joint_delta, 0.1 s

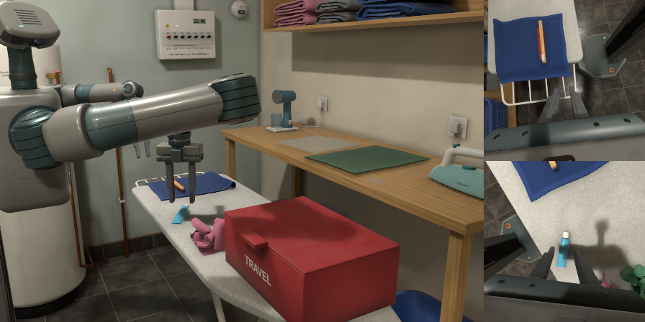R joints 104 30 -103 130 -85 78 44, 432 -91 934, -1 0 -100, 82 -57 0, 50. L joints 94 83 -88 122 -70 80 -51, 441 378 969, 0 -38 -93, -100 0 0, 26. Torso joints 663. Base. Camera 38 -1261 1369, 44 86 -25, 89 -46 -2

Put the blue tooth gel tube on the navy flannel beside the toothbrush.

R488497492498484496503497 B500500500
